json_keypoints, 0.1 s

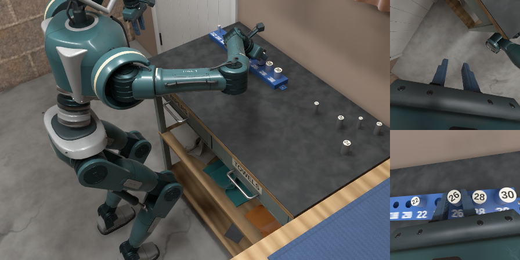R 644 -119 864, 70 9 -71, 13 -99 0, 25. L 350 335 865, 10 0 -100, -86 -51 -8, 30. Base. Camera -279 -1203 1884, 34 62 -71, 84 -54 -6
{"right": {"points": [560.1, -130.4, 948.7, 641.1, -96.6, 863.8, 647.0, -141.5, 863.7]}, "left": {"points": [338.3, 335.5, 984.9, 328.5, 322.6, 863.4, 371.3, 348.1, 867.5]}, "base": [0.0, 0.0, 0.000]}

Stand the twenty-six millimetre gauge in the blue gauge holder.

{"right": {"points": [559.8, -129.7, 947.6, 642.6, -108.5, 862.7, 645.2, -128.4, 862.7]}, "left": {"points": [337.9, 335.5, 985.0, 328.2, 322.5, 863.5, 371.0, 348.0, 867.7]}, "base": [0.1, 0.0, 0.000]}
